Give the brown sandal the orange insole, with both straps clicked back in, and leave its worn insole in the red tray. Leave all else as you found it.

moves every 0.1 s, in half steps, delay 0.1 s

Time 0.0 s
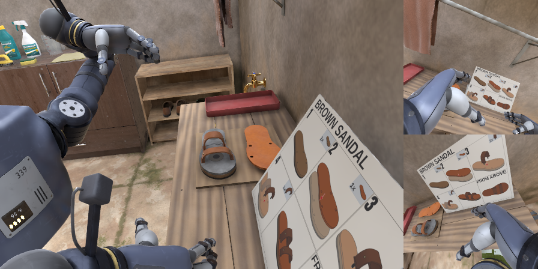C530 R478589327499549587591536480096t515488623i521606624m504606625r487607622l472604602e414615253 L457537401543552426411511456096t515512623i521394624m504394625r487393622l472396602e409555496

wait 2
Ri501500500r500489501l500498501
Ri502500500m501500500r500458494l502476507
Rm502500500r502437467l506446496
Rm502500500r503451448l507440468
Ri501500500l505464455
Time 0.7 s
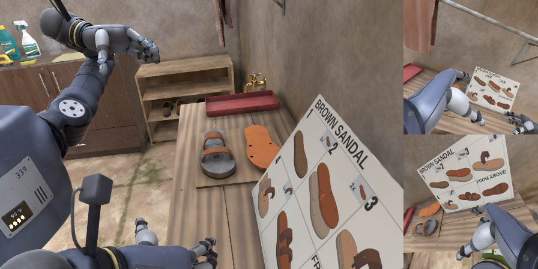C530 R478589327499549587591536480096t515488623i523605624m505606625r488560612l474574609e414615253 L457537401543552426411511456096t515512623i521394624m504394625r487393622l472396602e409555496

Rl501491466
Rl500501485
Rr500501495
Rl500500497
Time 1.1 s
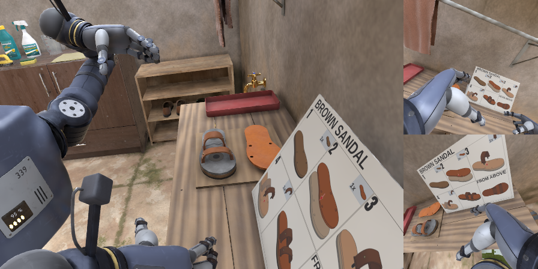C530 R478589327499549587591536480096t515488623i524605624m506606625r490539570l479539562e414615253 L457537401543552426411511456096t515512623i521394624m504394625r487393622l472396602e409555496

Li501500500r500511501l500502501
Li502500500m501500500r500542494l502524507
Li502500500m502500500r502563467l506554496
Lr503549448l507560468
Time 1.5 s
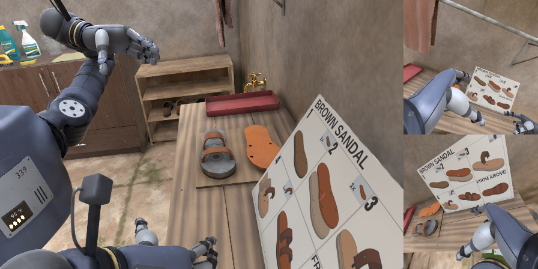C530 R478589327499549587591536480096t515488623i524605624m506606625r490540566l478539559e414615253 L457537401543552426411511456096t515512623i522395624m504394625r487412622l472404606e409555496

Ll505536455
Ll501509466
Ll500499485
Lr500499495
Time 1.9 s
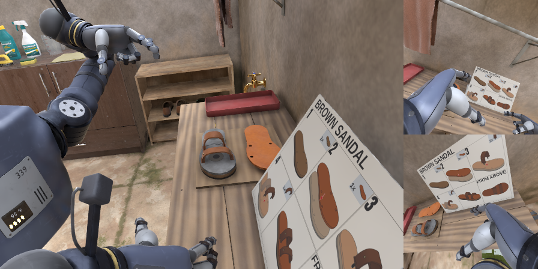C530 R478589327499549587591536480096t515488623i524605624m506606625r490540566l478539559e414615253 L457537401543552426411511456096t515512623i523394624m506394625r490461571l479462565e409555496

R502500504498500499500 L509504494492502514500l500500497
R506502509494502498500 L527512485476506535500r500500498
R507502513492502497500 L540518480467508550500r500500499
R509502514492502497500 L543520480463508555500
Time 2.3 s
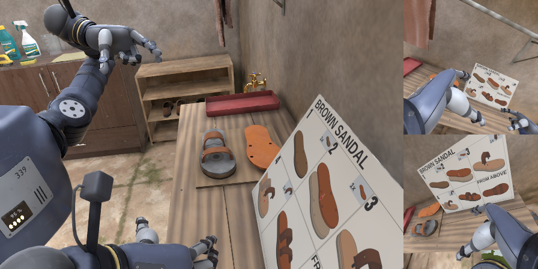C530 R479589328500551586591535479096t515488623i524605624m506606625r490540566l478539559e415615253 L459538400536551422410497457096t515512623i523394624m506394625r490460566l478461560e410554495

R509502514492502497500 L540520480464506553500
R508502516491502496500 L539520479463504552500
R508502516491500496500 L537522478463504552500
R508502516491500496500 L537522478463504552500
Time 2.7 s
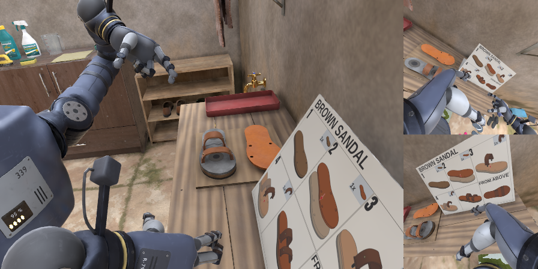C530 R481590331503556583592531476096t515488623i524605624m506606625r490540566l478539559e418613254 L467542395513538408418452468096t515512623i523394624m506394625r490460566l478461559e417555495

R509502514492502497500 L537522478463502552500
R508502516492502497500 L537522478463502552500
R509502514491502496500 L536524479462502554500
R509502514491502496500 L536524479460500552500
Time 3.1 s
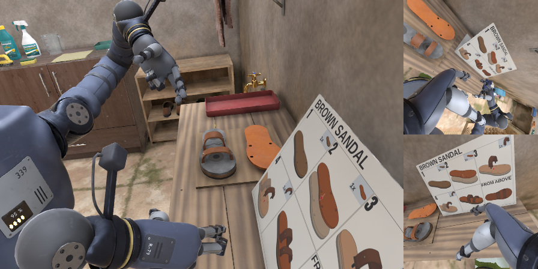C530 R483591334505561579593527473096t515488623i524605624m506606625r490540566l478539559e421611256 L474546389501513401444418488096t515512623i523394624m506394625r490460566l478461559e423558494

R509502517492502494500 L533524480461498551500
R508504516494502495500 L533524480463496552500
R508502516492502497500 L532524481464496553500
R509502514491502496500 L531524483464496553500
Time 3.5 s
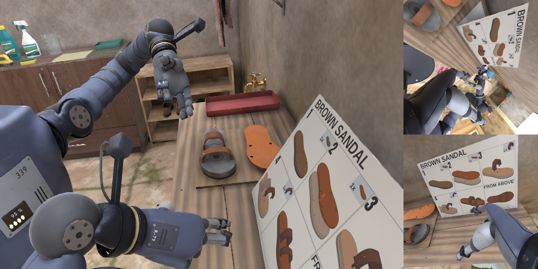C530 R485591338508565575593522471096t515488623i524605624m506606625r490540566l478539559e424610258 L482550385502485401480403514096t515512623i523394624m506394625r490460566l478461559e428563493

R508502516491502496500 L527524485463494552500
R508502516491502496500 L524524485466492552500
R509502514491502496500 L523524487466492552500
R508502516492502497500 L521524489467492553500
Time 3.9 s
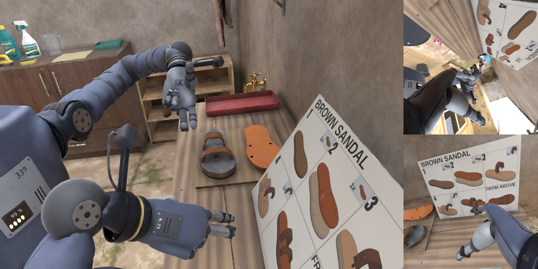C530 R487592341512570571593517468096t515488623i524605624m506606625r490540566l478539559e427607261 L488554382517463409516410540096t515512623i523394624m506394625r490460566l478461559e431567493

R508502516492502497500 L522524491467490553500
R508502516491502496500 L523522493470488553500
R508502516491502496500 L524522495470486553500
R508502516491502496500 L522522497473484552500
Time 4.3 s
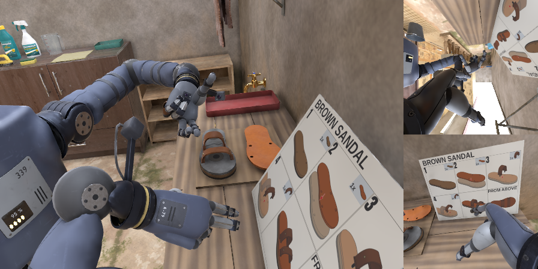C530 R489593344514574566593512466096t515488623i524605624m506606625r490540566l478539559e431605264 L494559380540454421544434561096t515512623i523394624m506394625r490460566l478461559e432570493

R511502516492502497500e514498518 L520522500474482553500
R509504517492502497500 L520520503474480553500
R508504516491502496500 L520518503474480553500
R508502516492502494500 L519518505476482552500
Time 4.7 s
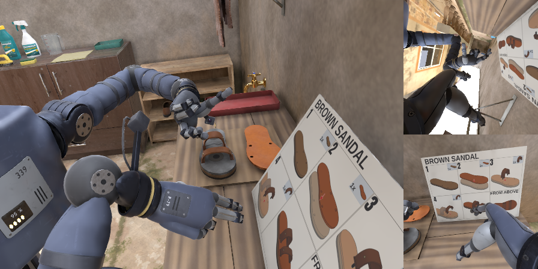C530 R491594347517577561593508464096t515488623i524605624m506606625r490540566l478539559e434604267 L500564381567461437554468578096t515512623i523394624m506394625r490460566l478461559e432576493

R509502514492502494500 L516520505478482551500
R509502514491502496500 L514520505479482554500
R508502516492500497500 L512518507479482554500
R508502516492502497500e513482510 L512518507479484554500
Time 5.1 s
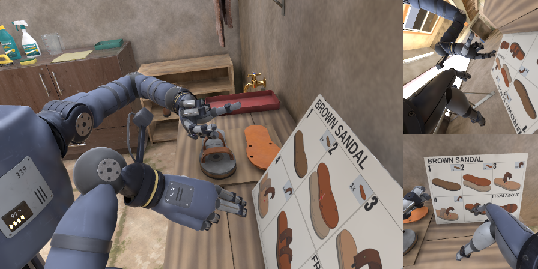C530 R493594350521580555593502462096t515488623i524605624m506606625r490540566l478539559e436602270 L504569383586482453548503587096t515512623i523394624m506394625r490460566l478461559e431582493

R508504516491502496500e512474507 L512520507479484554500
R508502516491502496500e512470504 L514520508480484555500
R508502516491502496500e512472507 L513520510479484557500e509522492
R508502516491502496500e511474508 L512518511479482557500e512524491
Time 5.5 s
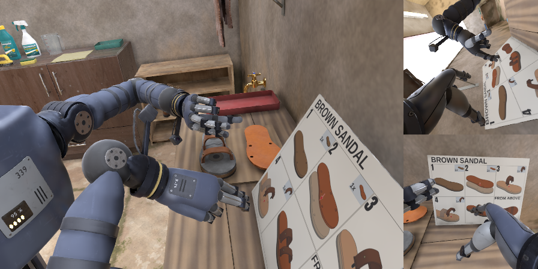C530 R495595353524583550592497461096t515488623i524605624m506606625r490540566l478539559e439597272 L508574385592513464530533589096t515512623i523394624m506394625r490460566l478461559e432587492

R509502517492502497500e511474508 L510518513479482557500
R509502514492502497500e512474511 L510518513479482557500
R509504514491502496500e512474511 L509520514476484557500
R508502516492500494500e510472510 L507520518476484557500
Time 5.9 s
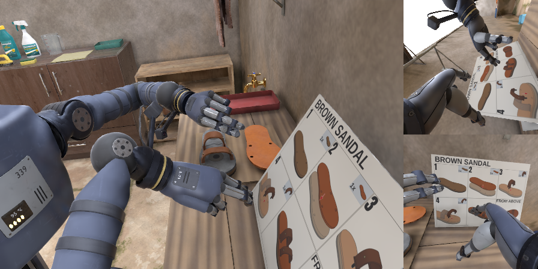C530 R497596357527585544591492460096t515488623i524605624m506606625r490540566l478539559e442591274 L510579388584546471499553585096t515512623i523394624m506394625r490460566l478461559e434590490

R508502516494500495500e508472509 L503520520476482557500
R508502516492502497500e511472516 L499518522476482557500
R509504514492502497500e509472514 L497520523477484560500
R506504515492502497500e509474517 L498524526477486560500
